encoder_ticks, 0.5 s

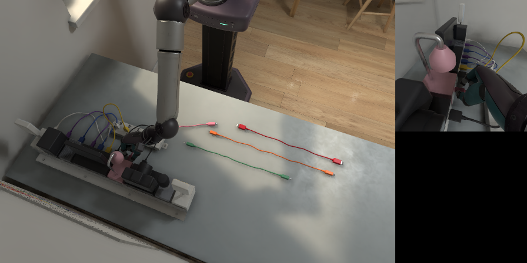R joints 0 75 14 59 102 -57 -17, 749 -62 833, 50 -8 -86, -15 -99 0, 0, tips 14 38 123, 16 58 126, 7 45 62, -10 43 56, -22 42 51. Torso joints 732. Base. Camera 969 316 1797, -39 -17 -90, -37 93 -1
2052,2903,2205,2717,3214,1405,1855,0,14,38,123,16,58,126,7,45,62,-10,43,56,-22,42,51,732,0,0,2048

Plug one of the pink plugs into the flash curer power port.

2056,2892,2198,2743,3190,1438,1862,5,13,33,123,15,63,126,6,45,63,-10,44,56,-21,41,51,732,1,0,2048
